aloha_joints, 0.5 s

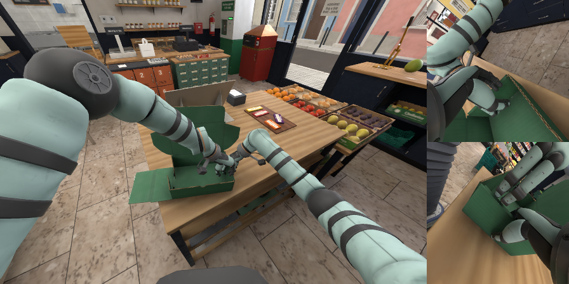R joints 48 28 -28 74 111 -101 -34, 506 -101 885, 0 5 -100, -12 99 5, 7, tips 13 39 104, 18 58 105, 3 58 103. L joints 124 17 -136 89 30 18 79, 450 -73 949, 0 3 -100, -13 99 3, 30, tips 13 -18 104, 18 -61 105, 4 -60 105. Torso joints 283. Base. Camera 121 -5 1418, 74 -5 -67, -6 -100 1
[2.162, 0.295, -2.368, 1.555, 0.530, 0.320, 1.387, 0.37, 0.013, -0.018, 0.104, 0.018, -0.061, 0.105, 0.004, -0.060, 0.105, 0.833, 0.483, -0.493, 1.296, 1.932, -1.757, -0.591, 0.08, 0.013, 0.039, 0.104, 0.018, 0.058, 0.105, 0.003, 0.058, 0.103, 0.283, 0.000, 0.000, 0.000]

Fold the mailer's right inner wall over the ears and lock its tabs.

[2.156, 0.270, -2.381, 1.546, 0.532, 0.318, 1.398, 0.42, 0.012, -0.017, 0.105, 0.018, -0.061, 0.105, 0.003, -0.067, 0.109, 0.834, 0.483, -0.496, 1.310, 1.930, -1.755, -0.579, 0.13, 0.013, 0.036, 0.104, 0.018, 0.060, 0.105, 0.003, 0.061, 0.103, 0.283, 0.000, 0.000, 0.000]
